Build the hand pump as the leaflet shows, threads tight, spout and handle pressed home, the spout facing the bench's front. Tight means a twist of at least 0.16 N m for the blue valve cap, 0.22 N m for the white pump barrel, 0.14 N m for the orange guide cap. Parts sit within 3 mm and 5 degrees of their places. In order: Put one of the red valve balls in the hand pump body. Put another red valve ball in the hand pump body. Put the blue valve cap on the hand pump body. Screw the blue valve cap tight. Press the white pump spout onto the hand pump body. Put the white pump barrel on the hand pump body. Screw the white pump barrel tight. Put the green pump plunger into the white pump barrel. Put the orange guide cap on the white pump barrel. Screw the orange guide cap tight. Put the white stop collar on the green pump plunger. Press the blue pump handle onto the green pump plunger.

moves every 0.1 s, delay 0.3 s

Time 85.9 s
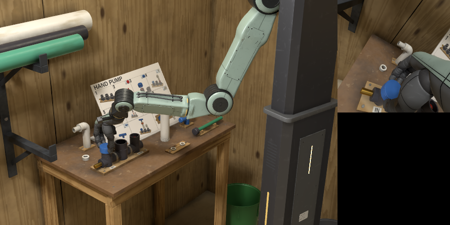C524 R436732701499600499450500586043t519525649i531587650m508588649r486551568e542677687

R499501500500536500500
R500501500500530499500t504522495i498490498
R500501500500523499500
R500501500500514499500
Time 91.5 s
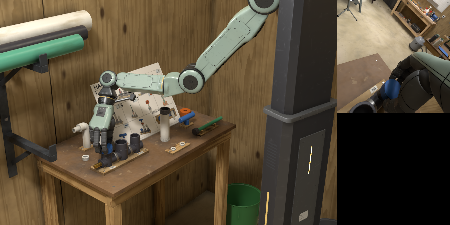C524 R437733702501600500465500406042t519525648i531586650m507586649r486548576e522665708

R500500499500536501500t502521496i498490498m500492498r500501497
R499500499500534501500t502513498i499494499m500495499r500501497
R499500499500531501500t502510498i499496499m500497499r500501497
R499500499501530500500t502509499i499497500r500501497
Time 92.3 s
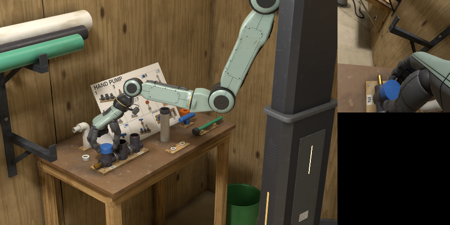C524 R436733702501600500402501483045t518523649i531587650m508587649r486550568e549680697

R499500499501528500500t504528493
R499500500501529500500t504525494i498487497m500488496
R499499500501529500500t504524495i498488498m500489497r500500499
R499499500501529500500t503522496i498489498m500490498
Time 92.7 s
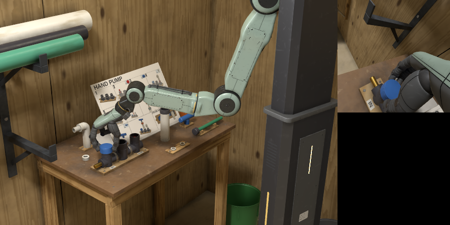C524 R437733702500600500403501525043t519524649i531586650m508586650r486551568e553682693

R499500500500531500500t503521496m500491498
R499500500500533500500t502518496i498491498m500492498
R499500500501535500500t502517497i499492498m500493498
R499500500501536500500t502515497m500494498
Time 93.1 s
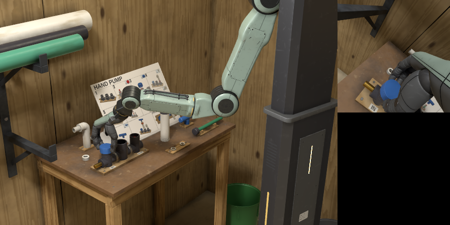C524 R437733702500600500424500564043t519524649i531587650m508586650r486551567e550681690

R499500500500538500500t502516497m500493498
R499499500500538499500t503518497i498491499m500492498
R499499500500537499500t503522495i498490498m500491497
R499499500501536499500t503523495i498489498m500490497
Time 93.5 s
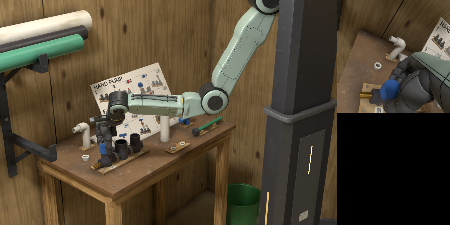C524 R437733702499600500468500595044t519524649i531587650m508587650r486551567e539676686

R499499500501531499500
R500499501500524499500t503522496
R500499501500514500500
R500499501500505500500
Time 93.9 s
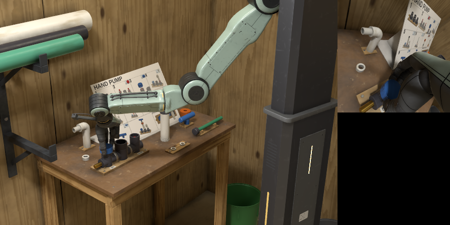C524 R437733702500600500522500597043t519524649i531587650m508586650r486551567e521665682

Rt503520496i499490498m500491498
Rm500492498
Rt503519496i499491498
Rt503518497m500493498
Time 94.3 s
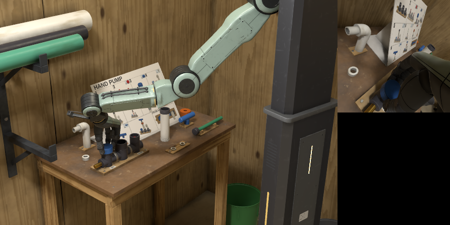C524 R437733702500600500539500592043t519524649i531586650m508586650r486551567e513658682

Rt502512498i499494499m500495499
Rt500503500i500499500m500499500
Rt500499500i500501500m500501500
R499500500500499500500
R499500500500496500500i500501500m500501500
R500500500500489500500t501500500i500501500m500501500
R500500500500482500500t500497500i500504500m500504500
R501500500500473500500t500496500i500505500m500505500r500498505
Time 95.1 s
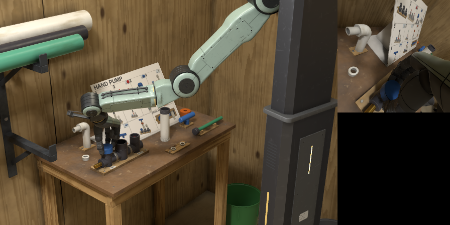C524 R437733702500600500538500593047t519521649i531588650m508588650r486551567e512658682

R501500500500466500500r500499506
R501500500500463501500t500500499r500500508
R500500500500462501500t500501500r500499507
R500501500500463500500m500499500
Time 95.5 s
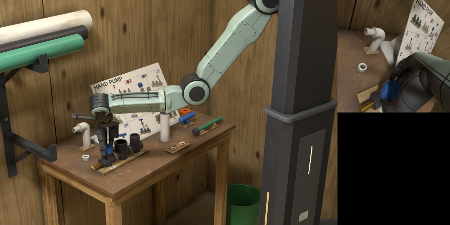C524 R436733702501600500505500600054t519519649i531592650m508592650r486550570e522666683

R500501500500464500500r500498504
R500500500500465501500
R500500500499467501500
R500501500499469501500
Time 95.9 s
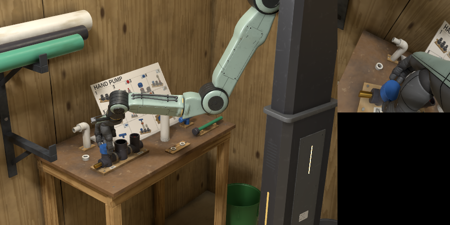C524 R436733702501600500450500586055t519519649i531593650m508593650r486549578e539676686

R500501500500470501500
R500500500500471501500
R500500500499472500500
R500500500499473500500
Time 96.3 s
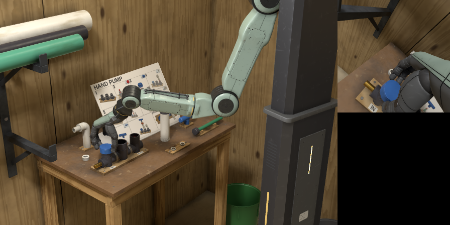C524 R436733702500600501414500551054t519519649i531593650m508592650r486548580e550681690

R500501500499473500500
R500501500499473500500
R500500500499472500500
R500499500499471500500
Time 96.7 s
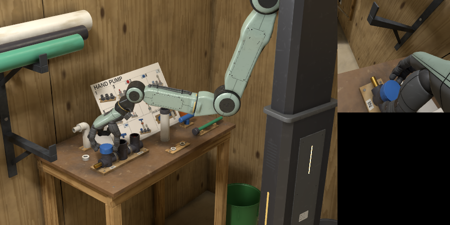C524 R436733701500600501400500510054t519519649i531593650m508592650r486548580e553681694

R500500500500470500500
R500500500500469500500
R500500500499468499500
R500500500500466499500
